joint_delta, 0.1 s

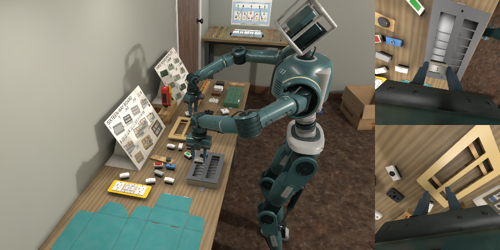R joints 87 16 -112 55 -79 70 -115, 587 -136 100, 0 -1 -100, 44 90 -1, 39. L joints 94 58 -115 101 -92 68 -48, 448 309 113, 0 -1 -100, -100 0 0, 44. Torso joints 475. Base. Camera 177 1482 1047, 23 -82 -53, -97 -26 -2

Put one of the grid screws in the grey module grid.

R499498500496500501499500 L499500500497501499497486 B501501501
